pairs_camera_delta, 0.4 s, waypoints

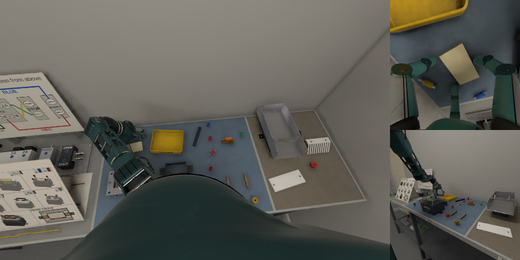R -300 69 862, 0 52 86, -70 61 -37, 84, tips 0 -50 152, 44 25 152, -44 25 152. Base. Camera 1648, 0 -52 -86

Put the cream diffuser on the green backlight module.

position x=+1 y=+2 z=+2 rotation rx=+0.0 ry=+0.1 rz=+0.0 grip=-19 thumb thumb_x=+0 thumb_y=+11 thumb_z=+0 index index_x=-10 index_y=-6 index_z=+0 middle middle_x=+9 middle_y=-5 middle_z=+0 | base forward=+0 left=+0 turn_left=+0.0
